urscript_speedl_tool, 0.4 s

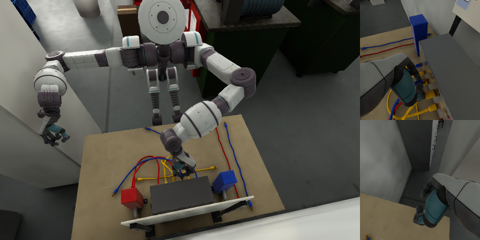R -616 863 415, 44 79 -42, -90 41 -16, 16, tips 24 33 133, 25 84 135, 9 54 93. L 32 929 268, -26 87 -42, -92 -35 -16, 2, tips 26 -41 133, 27 -71 135, 9 -56 78. Base. Camera 1069, 2 83 56, 100 -3 0

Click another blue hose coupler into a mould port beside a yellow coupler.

speedl(in_tool([0.000, 0.000, 0.000, 0.00, 0.00, 0.00]), a=5) # right
rq_move(220) # right
set_thumb([0.000, 0.000, 0.000]) # right
set_index([0.000, 0.000, 0.000]) # right
set_middle([0.000, 0.000, 0.000]) # right
speedl(in_tool([0.016, 0.000, 0.006, 0.00, 0.01, 0.00]), a=5) # left
rq_move(255) # left
set_thumb([0.000, 0.000, 0.000]) # left
set_index([0.000, 0.000, 0.000]) # left
set_middle([0.000, 0.000, 0.000]) # left
set_base([0.000, 0.000, 0.000])
